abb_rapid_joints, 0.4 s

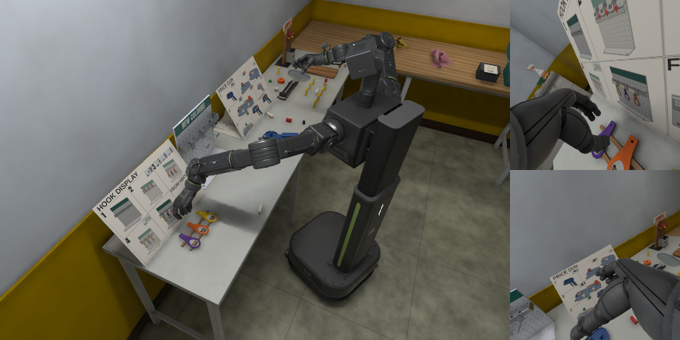R joints 120 45 -83 134 -112 70 -36, 432 -7 403, 28 79 -54, 93 -37 -7, 81, tips 13 -10 103, 18 89 104, 3 90 105, -11 90 102, -24 88 86. L joints 12 111 -51 85 68 -58 96, 270 747 102, -13 7 -99, 8 -99 -8, 33, tips 13 -16 105, 20 -62 105, 5 -62 105, -8 -34 56, -17 -33 50. Torso joints 671. Base. Camera -546 1052 1154, 55 -45 -70, -64 -77 0
T_ROB_R: MoveAbsJ [120.3,45.1,-82.7,133.7,-111.7,69.9,-35.6], vmax, fine, tool0;
T_ROB_R: g_MoveTo 80.6;
T_ROB_R: Set_thumb [12.5,-10.4,103.3];
T_ROB_R: Set_index [17.8,89.0,104.3];
T_ROB_R: Set_middle [3.3,89.6,105.3];
T_ROB_R: Set_ring [-10.6,89.9,102.2];
T_ROB_R: Set_little [-23.7,87.8,85.8];
T_ROB_L: MoveAbsJ [12.1,110.6,-51.0,84.9,67.8,-58.4,95.7], vmax, fine, tool0;
T_ROB_L: g_MoveTo 33.0;
T_ROB_L: Set_thumb [12.8,-16.4,104.5];
T_ROB_L: Set_index [19.8,-62.0,105.3];
T_ROB_L: Set_middle [5.2,-62.0,105.1];
T_ROB_L: Set_ring [-8.1,-34.1,55.7];
T_ROB_L: Set_little [-17.5,-33.2,49.9];
Set_torso [670.7];
Set_base [0.0,0.0,0.0];

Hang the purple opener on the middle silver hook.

T_ROB_R: MoveAbsJ [120.2,45.2,-82.7,133.7,-111.7,69.9,-35.6], vmax, fine, tool0;
T_ROB_L: MoveAbsJ [13.5,104.0,-56.4,71.3,75.4,-53.8,98.3], vmax, fine, tool0;
T_ROB_L: Set_thumb [12.7,-17.1,104.6];
T_ROB_L: Set_middle [5.0,-62.7,104.9];
T_ROB_L: Set_ring [-8.1,-34.1,56.0];
T_ROB_L: Set_little [-17.3,-33.2,49.9];
Set_base [0.0,-0.2,0.0];
